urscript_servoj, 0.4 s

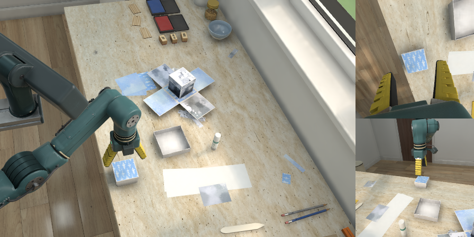R joints -25 1 80 34 0 -116 114, 425 129 103, 0 0 -100, 100 1 0, 88. Torso joints 179. Camera 272 -518 1168, 27 56 -78, 95 -30 11
servoj([-0.4311, 0.0240, 1.3957, 0.6008, 0.0020, -2.0247, 1.9907])
rq_move(11)
set_torso([0.179])

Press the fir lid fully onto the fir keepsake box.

halt
